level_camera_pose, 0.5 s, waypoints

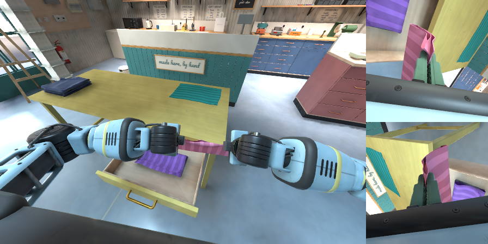R 194 420 307, 8 77 64, -11 64 -76, 3. L -30 419 340, 10 77 63, 10 -64 76, 3. Base. Head 9 43. Camera 1369, 0 68 73, 100 0 0
R549605327508577564489564424003 L492605335510577563510436576003 B500500500 E500500

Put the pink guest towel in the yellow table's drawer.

R548605327508577563489564424000 L492605335510577563510436576000 B510583472
